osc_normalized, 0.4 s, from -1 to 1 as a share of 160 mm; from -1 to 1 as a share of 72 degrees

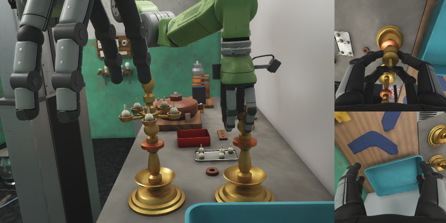R 385 -513 342, 0 0 -100, 0 100 0, 126, tips 18 -74 147, 18 74 147, -18 74 147, -18 -74 147. L 482 -132 181, 2 0 -100, 31 -95 1, 23, tips 19 19 145, 18 -20 145, -18 -4 145, -18 4 145. Base. Camera 540 -766 391, -31 91 -27, 95 31 -6

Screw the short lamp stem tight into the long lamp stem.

[0.000, 0.000, 0.000, 0.000, 0.000, 0.000, -1.00, 0.000, 0.000, 0.000, 0.000, 0.000, 0.000, 0.000, 0.000, 0.000, 0.000, 0.000, 0.000, -0.002, 0.026, 0.000, 0.004, 0.001, -0.177, 0.86, 0.000, 0.000, 0.000, 0.000, 0.000, 0.000, 0.000, 0.000, 0.000, 0.000, 0.000, 0.000, 0.000, 0.000, 0.000]
